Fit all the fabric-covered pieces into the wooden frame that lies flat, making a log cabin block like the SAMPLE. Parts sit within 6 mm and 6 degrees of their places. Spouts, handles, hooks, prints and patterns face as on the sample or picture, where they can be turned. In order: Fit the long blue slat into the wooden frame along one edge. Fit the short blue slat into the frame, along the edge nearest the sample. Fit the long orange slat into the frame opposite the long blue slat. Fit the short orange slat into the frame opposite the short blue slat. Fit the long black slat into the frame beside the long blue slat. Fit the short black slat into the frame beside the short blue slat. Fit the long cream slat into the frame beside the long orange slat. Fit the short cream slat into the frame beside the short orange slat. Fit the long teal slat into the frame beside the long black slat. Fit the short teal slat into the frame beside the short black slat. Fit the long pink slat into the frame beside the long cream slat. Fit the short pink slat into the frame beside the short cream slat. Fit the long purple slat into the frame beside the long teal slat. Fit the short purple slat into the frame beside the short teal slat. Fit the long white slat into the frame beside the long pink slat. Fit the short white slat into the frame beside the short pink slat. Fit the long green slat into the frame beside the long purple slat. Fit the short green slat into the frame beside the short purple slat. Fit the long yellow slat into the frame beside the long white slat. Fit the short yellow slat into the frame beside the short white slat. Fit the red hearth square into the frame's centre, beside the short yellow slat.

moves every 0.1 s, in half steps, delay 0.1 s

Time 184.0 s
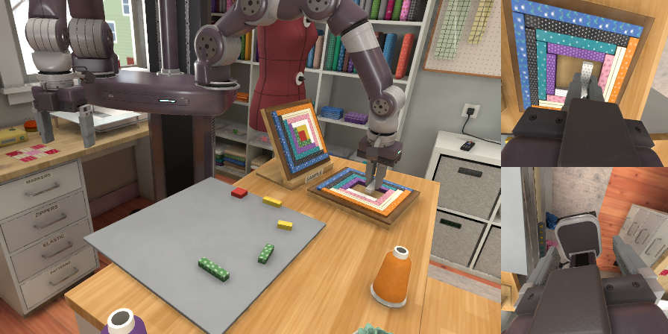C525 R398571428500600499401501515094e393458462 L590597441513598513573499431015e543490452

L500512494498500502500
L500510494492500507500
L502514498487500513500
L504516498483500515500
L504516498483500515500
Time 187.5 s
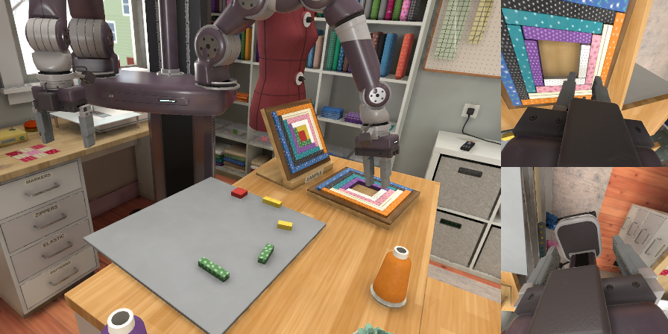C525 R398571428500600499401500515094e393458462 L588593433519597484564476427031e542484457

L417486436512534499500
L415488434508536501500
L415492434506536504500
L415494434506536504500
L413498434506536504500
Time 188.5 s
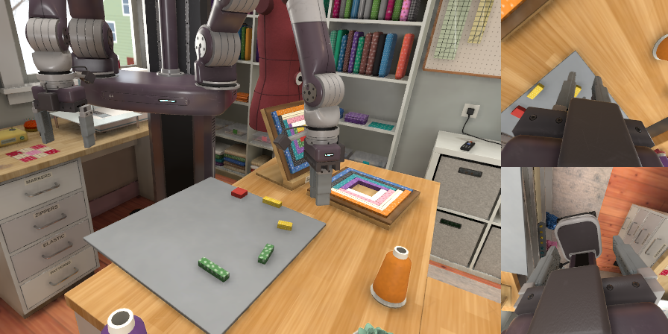C525 R398571428500600499401500515094e393458462 L541587400510599491506490401031e517475435

L411512434506536504500
L413514432506536504500
L413516432506536504500
L413516432506536506500
L415518432504536506500
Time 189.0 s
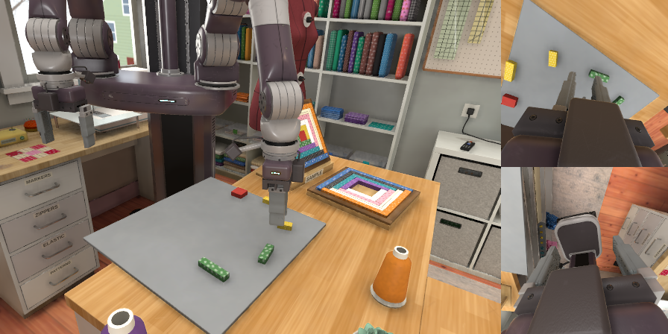C525 R398571428500600499401500515094e393458462 L517590384506600495473497404031e503479423

L413522432504538506500
L413526432504538506500
L417526436504534506500
L432524445502528506500
L453518459500520504500
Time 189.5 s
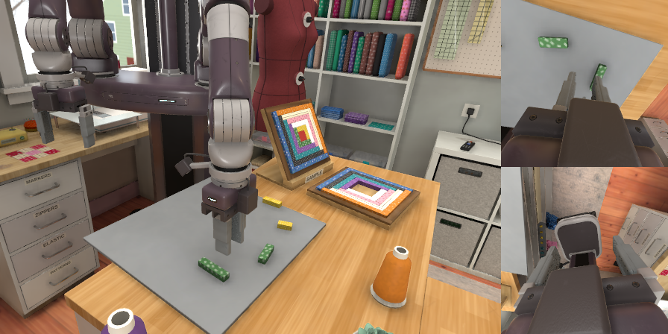C525 R398571428500600499401500515094e393458463 L494595367502600499443500418031e490489413

L476512476500512502500
hold
hold
hold
L500520496500500502500
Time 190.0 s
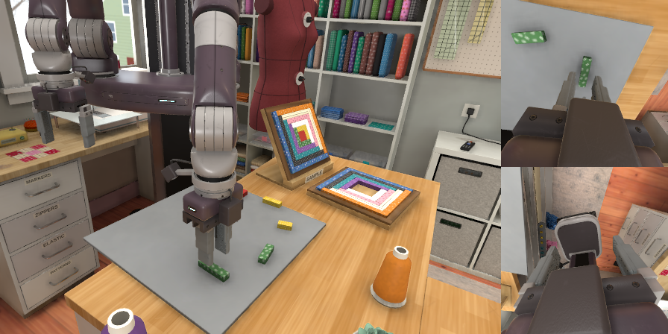C525 R398571428500600499401500515094e393458463 L489596364501600499437500422031e486493411

L500534496
L500538494500498502500
L502532494
L502524496
L502516496
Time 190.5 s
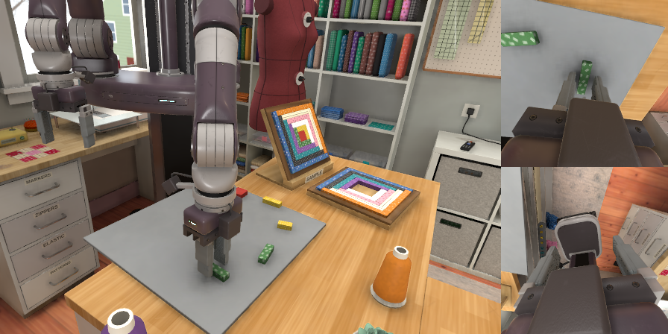C525 R398571428500600499401501515094e393458463 L489603364499600499438499422031e487498409

L502510496
hold
hold
L502504494500500500469
hold
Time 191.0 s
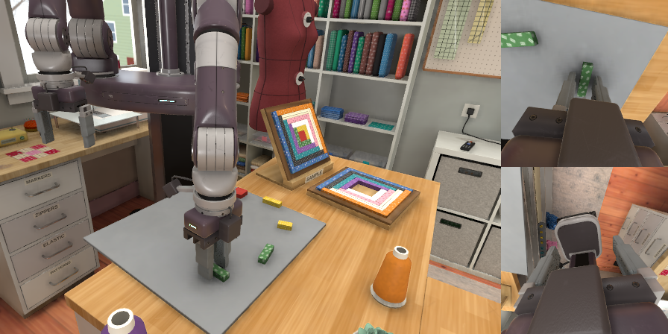C525 R398571428500600499401501515094e393458463 L489604364499600499438499422030e487500409

hold
hold
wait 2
L502492496
L502478496
L502464496
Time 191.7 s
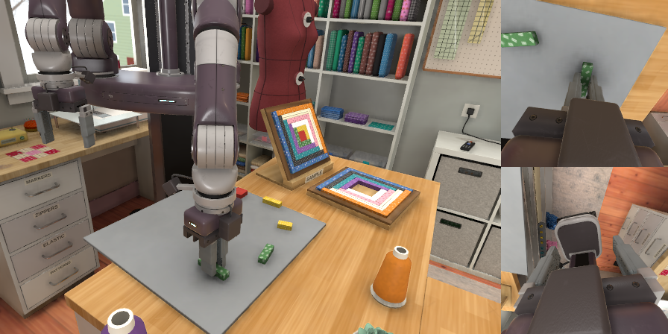C525 R398571428500600499401500515094e393458463 L489602364499600499438499422015e487499409

L504458500
L519468511500502500500
L536484525
L557488542498502498500
L574486557498502496500
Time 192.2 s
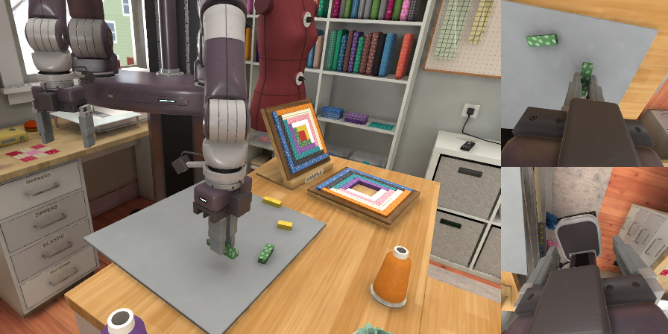C525 R398571428500600499401501515094e393458463 L494594368500600498437498422015e489490413

L583486562
L585488564500502496500
L583490564500502496500
L583492564500502496500
L585494564498502496500
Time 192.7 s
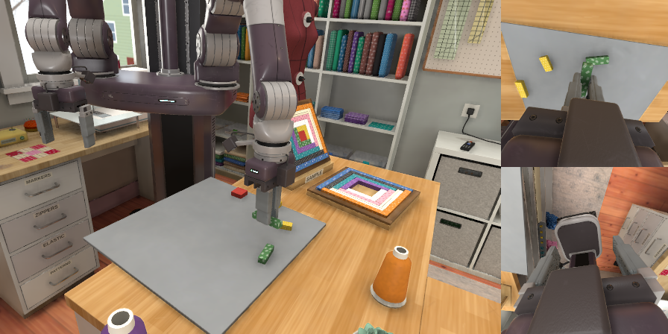C525 R398571428500600499401501515094e393458462 L516589386502600495436498423015e501479423

L585498566498502496500
L585500566500502494500
L585500566500502494500
L587502566498502496500
L587506566498502496500
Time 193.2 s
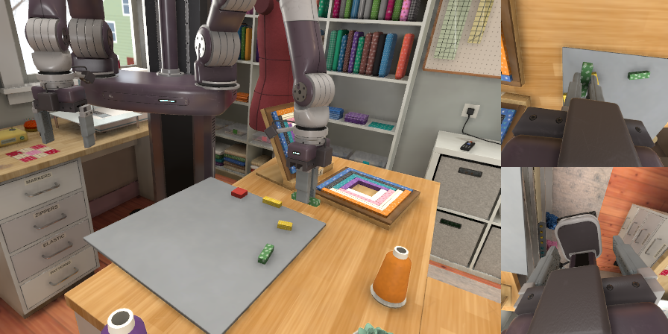C525 R398571428500600499401501515094e393458462 L538588405506600492434498425015e514474434

L585508566
L585510566500500494500
L585512564502502494500
L587514566502502494500
L587516566502502494500
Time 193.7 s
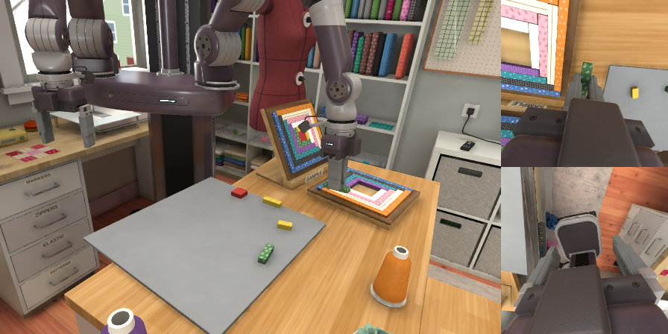C525 R398571428500600499401501515094e393458462 L560589423508599491433499426015e528475446

L587518566500502494500
L587520564
L583520562498502496500
L568518551498502496500
L551514534498500496500
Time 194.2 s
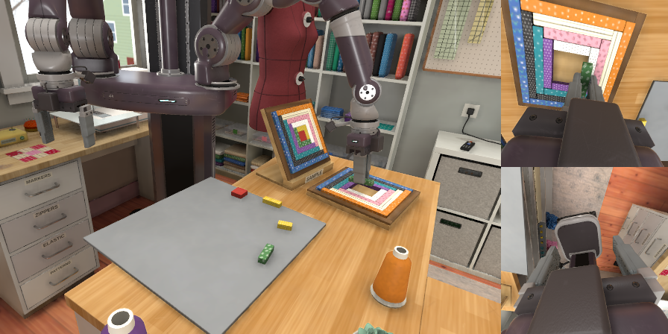C525 R398571428500600499401501515094e393458462 L582593441511599489431500427015e540481458

L529510516498500498500
L512506503
hold
hold
L504508498
L506514498
